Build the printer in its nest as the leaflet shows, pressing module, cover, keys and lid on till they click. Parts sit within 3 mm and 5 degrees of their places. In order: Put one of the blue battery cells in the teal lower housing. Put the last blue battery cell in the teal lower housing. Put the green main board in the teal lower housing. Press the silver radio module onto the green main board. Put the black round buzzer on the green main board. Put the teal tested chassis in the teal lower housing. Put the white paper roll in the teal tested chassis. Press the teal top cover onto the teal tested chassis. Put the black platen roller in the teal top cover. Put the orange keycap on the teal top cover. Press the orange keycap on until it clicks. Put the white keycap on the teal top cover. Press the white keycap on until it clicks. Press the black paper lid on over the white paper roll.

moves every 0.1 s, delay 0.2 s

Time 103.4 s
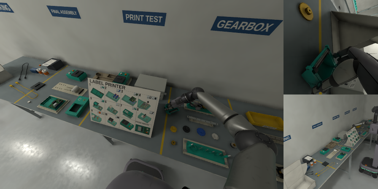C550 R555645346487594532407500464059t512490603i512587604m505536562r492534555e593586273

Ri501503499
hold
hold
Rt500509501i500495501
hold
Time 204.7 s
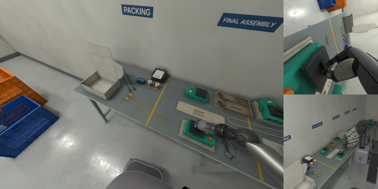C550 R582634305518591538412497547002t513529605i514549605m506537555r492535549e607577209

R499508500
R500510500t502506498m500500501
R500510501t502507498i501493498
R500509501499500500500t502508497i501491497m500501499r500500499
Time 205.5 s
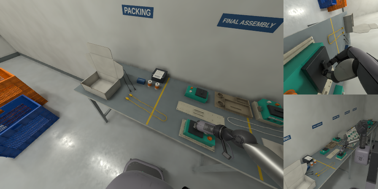C550 R582636306518590539412497547002t512529604i513549605m506538554r492536548e607577210

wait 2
Rt501505498i501494498
Rt500501500i499500500
Rt500498500i500502500
Rt500497500i500503500
Rt500496500i500504500
Rt500493500i499507500m500500502r500499502
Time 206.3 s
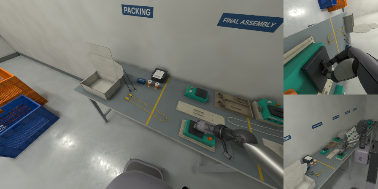C550 R582635305518590539412498547003t512528604i513551605m506538553r492536547e607577209

Rt500492500i499508500m500497504r500498505
Rt501493500i499507500m500499506r500498505
Rt501494501i500503500m500500505r500499505
Rt502495501i500499500m500501505r500500504
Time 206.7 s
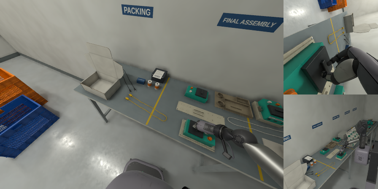C550 R582636305518590539412498547012t511522604i512558605m506536556r492534550e607577209

R500494500t502496501m500500502
R500483500m499500502
R502470495t501500500
R506460486t500503500
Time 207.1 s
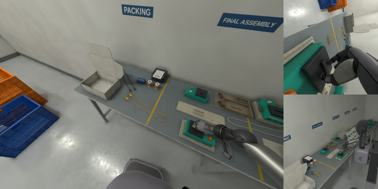C550 R582635305518591538412498547017t513518605i512558605m506536561r492534555e607577209

R512456473
R517457463t499503500m500500501
R519462459
R518467462
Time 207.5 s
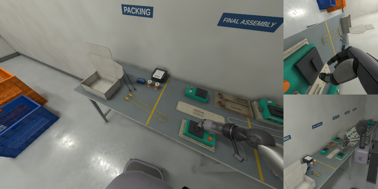C550 R585621299518590539412498547014t513520605i512558605m505536562r492534555e602580198

R514475470
R509482479
R505489488
hold
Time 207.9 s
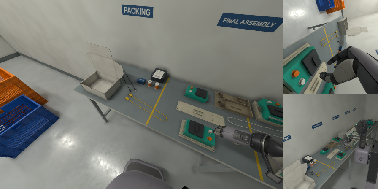C550 R591611287518590539412498547013t512521605i512558605m505536562r492534555e597584190

hold
R500500500
hold
hold
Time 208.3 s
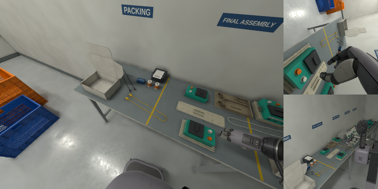C550 R592608284518590539412498547013t512521605i512558605m505536562r492534555e595585188

hold
hold
hold
hold
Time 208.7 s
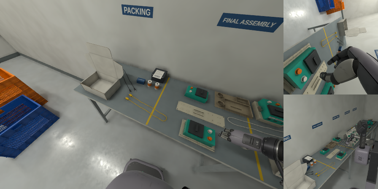C550 R592608284518590539412498547013t512521605i512558605m505536562r492534555e595585188

hold
hold
hold
hold
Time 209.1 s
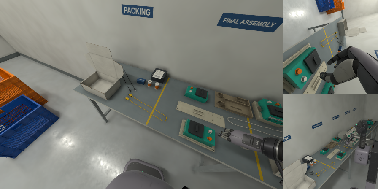C550 R592608284518590539412498547013t512521605i512558605m505536562r492534555e595585188

done
